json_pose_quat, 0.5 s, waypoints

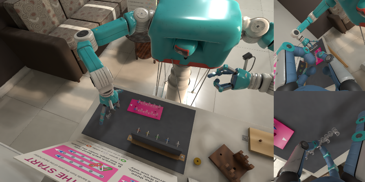R 514 -306 24, 0 0 -100, -17 -99 0, 7, tips 0 -9 124, 96 0 109, 0 11 123, -96 0 108. L 368 91 181, -11 -98 -16, -99 10 6, 6, tips 0 0 123, 19 0 91, 0 -19 91, -19 0 91. Base. Camera 831 -58 649, -56 -21 -80, -27 96 -6
{"right": {"position": [0.514, -0.306, 0.024], "rotation": [0.001, -0.996, 0.086, 0.001], "gripper": 0.007, "thumb": [0.000, -0.009, 0.124], "index": [0.096, 0.000, 0.109], "middle": [0.000, 0.011, 0.123], "ring": [-0.096, 0.000, 0.108]}, "left": {"position": [0.368, 0.091, 0.181], "rotation": [0.495, 0.526, -0.551, 0.419], "gripper": 0.006, "thumb": [0.000, 0.000, 0.123], "index": [0.019, 0.000, 0.091], "middle": [0.000, -0.019, 0.091], "ring": [-0.019, 0.000, 0.091]}, "base": [0.000, 0.000, 0.000]}

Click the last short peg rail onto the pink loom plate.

{"right": {"rotation": [0.001, -0.997, 0.081, 0.000], "gripper": 0.000, "thumb": [0.000, 0.001, 0.119], "index": [0.092, 0.000, 0.112], "middle": [0.000, -0.002, 0.116], "ring": [-0.092, 0.000, 0.112]}, "left": {"position": [0.368, 0.091, 0.182], "rotation": [0.498, 0.528, -0.548, 0.415], "index": [0.019, 0.000, 0.090], "ring": [-0.019, 0.000, 0.090]}}
